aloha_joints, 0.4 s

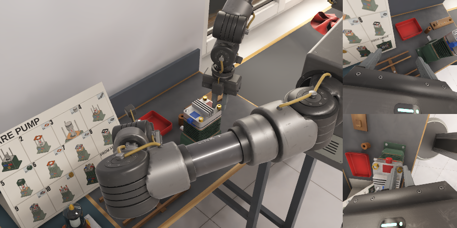R joints 102 -5 -115 106 -62 5 97, 414 10 213, 0 0 -100, -97 -23 0, 19. L joints 85 64 -114 118 -22 -16 -94, 519 280 196, 48 -46 -75, -69 -72 0, 94. Torso joints 850. Camera -101 934 1128, 45 -59 -67, -79 -61 0
[1.492, 1.115, -1.992, 2.058, -0.390, -0.274, -1.647, 0.86, 1.787, -0.083, -1.999, 1.855, -1.082, 0.085, 1.685, 0.18, 0.850]

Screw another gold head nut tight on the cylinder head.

[1.494, 1.116, -1.992, 2.059, -0.392, -0.273, -1.646, 0.86, 1.859, -0.120, -2.092, 1.865, -0.961, 0.127, 0.769, 0.18, 0.850]
